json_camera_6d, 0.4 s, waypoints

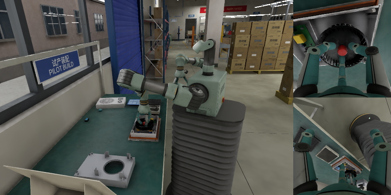R 286 -95 1594, 3 93 36, 16 35 -92, 142, tips 0 -82 147, 71 41 146, -71 41 146. L -12 183 1317, 3 93 36, 26 34 -90, 39, tips 0 27 147, 23 -14 147, -24 -14 147. Base. Camera 1545, -3 -93 -36
{"right": {"position": [0.286, -0.095, 1.594], "rotation": [0.987, -0.082, 0.138, 0.158, 0.354, -0.922], "gripper": 0.142, "thumb": [0.000, -0.082, 0.147], "index": [0.071, 0.041, 0.146], "middle": [-0.071, 0.041, 0.146]}, "left": {"position": [-0.012, 0.183, 1.317], "rotation": [0.965, -0.125, 0.232, 0.261, 0.343, -0.903], "gripper": 0.039, "thumb": [0.000, 0.027, 0.147], "index": [0.023, -0.014, 0.147], "middle": [-0.024, -0.014, 0.147]}, "base": [0.000, 0.000, 0.000]}

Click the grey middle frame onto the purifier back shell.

{"right": {"position": [0.286, -0.095, 1.594], "rotation": [0.987, -0.081, 0.138, 0.158, 0.353, -0.922], "gripper": 0.142, "thumb": [0.000, -0.082, 0.146], "index": [0.071, 0.041, 0.146], "middle": [-0.071, 0.041, 0.146]}, "left": {"position": [-0.036, 0.150, 1.270], "rotation": [0.897, -0.176, 0.406, 0.441, 0.301, -0.845], "gripper": 0.082, "thumb": [0.000, 0.052, 0.147], "index": [0.045, -0.026, 0.147], "middle": [-0.045, -0.026, 0.147]}, "base": [0.000, 0.000, 0.000]}
